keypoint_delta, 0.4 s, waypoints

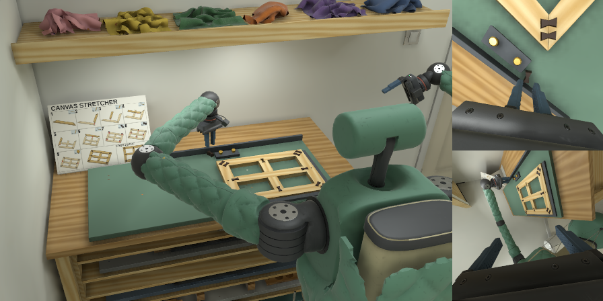R 652 807 1592, -84 50 -19, 51 86 3, 110. L -67 1076 1710, 0 100 0, -74 0 -68, 21. Base. Camera 1168, 0 55 84, 100 0 0

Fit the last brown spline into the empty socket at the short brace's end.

R500500500500500500500500501 L501541500500500500499501500 B500500500
